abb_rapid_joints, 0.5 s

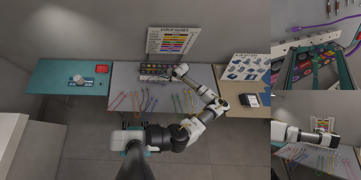R joints 57 62 -73 102 84 -54 -17, 613 -261 101, 27 43 -86, 54 68 50, 8, tips 0 -7 198, 11 5 199, -11 5 198. Torso joints 494. Base. Head 0 68. Camera 34 -11 1144, 37 1 -93, 0 -100 -1
MoveAbsJ [57.4,61.6,-72.5,102.2,83.8,-53.6,-17.3], vmax, fine, tool0;
g_MoveTo 8.4;
Set_thumb [0.0,-7.3,198.1];
Set_index [11.1,5.1,198.7];
Set_middle [-10.9,5.4,198.3];
Set_torso [494.4];
Set_base [0.0,0.0,0.0];
Set_head [0.1,68.0];

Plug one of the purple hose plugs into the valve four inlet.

MoveAbsJ [57.1,60.3,-72.7,99.9,84.6,-54.1,-18.4], vmax, fine, tool0;
g_MoveTo 0.0;
Set_thumb [0.0,-1.7,196.3];
Set_index [-10.7,0.5,189.8];
Set_middle [9.2,-1.8,189.7];
Set_base [0.0,0.1,0.0];
